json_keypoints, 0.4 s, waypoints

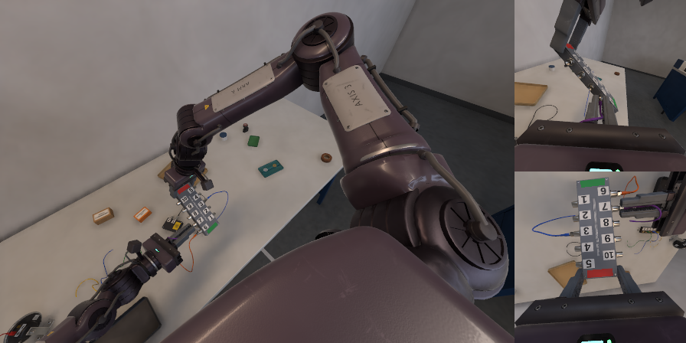R 549 -64 313, 25 28 -93, -30 93 20, 60. L 444 -19 245, 30 -93 -21, -94 -33 11, 7. Camera 118 -45 847, 50 -38 -78, -60 -80 0
{"right": {"points": [519.9, -97.9, 424.1, 561.5, -100.9, 304.8, 537.5, -26.8, 321.1]}, "left": {"points": [407.8, 92.3, 270.4, 431.3, -23.7, 246.6, 456.5, -14.9, 243.5]}}

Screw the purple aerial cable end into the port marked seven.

{"right": {"points": [520.2, -98.2, 425.3, 559.8, -96.1, 306.9, 539.0, -31.4, 321.5]}, "left": {"points": [407.3, 92.5, 270.1, 434.8, -20.8, 239.8, 452.2, -17.3, 249.2]}}
